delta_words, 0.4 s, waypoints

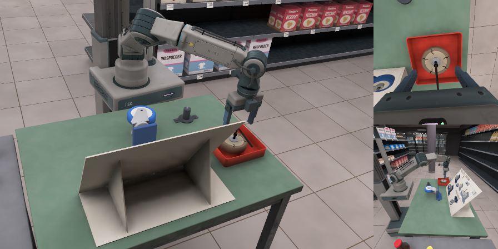R 245 659 954, -2 100 3, 89 1 45, 92. Base. Camera 773, 6 58 81, 99 -10 0

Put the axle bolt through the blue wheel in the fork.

R down 40 away 2 tipaway 2 tipleft 1 close 61 B500500500
